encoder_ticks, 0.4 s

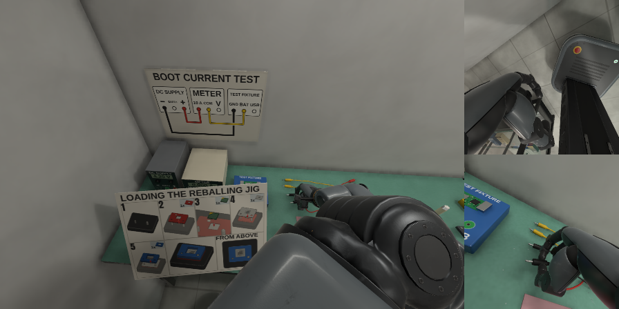R joints -62 22 34 121 -139 43 -149, 193 -503 808, 9 13 -99, 56 -83 -5, 0, tips 17 35 107, 25 56 108, 6 44 66, -13 41 58. L joints -40 36 -20 125 40 -100 81, 102 225 724, -66 -64 -39, 0 -52 85, 29, tips 17 -15 108, 27 -77 109, 6 -44 75, -13 -40 67. Torso joints 689. Base. Head -43 45. Camera 110 -56 1447, 52 -49 -70, -68 -73 0
1337,2301,2440,3426,468,2541,355,0,17,35,107,25,56,108,6,44,66,-13,41,58,1598,2453,1824,3465,2505,916,2965,29,17,-15,108,27,-77,109,6,-44,75,-13,-40,67,689,0,0,2048,1560,2555

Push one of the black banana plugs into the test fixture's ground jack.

1372,2307,2454,3410,500,2602,402,0,19,40,105,25,51,106,6,45,63,-13,42,57,1599,2453,1824,3465,2505,915,2965,29,17,-15,109,27,-77,109,6,-44,75,-13,-40,67,689,0,0,2048,1561,2555
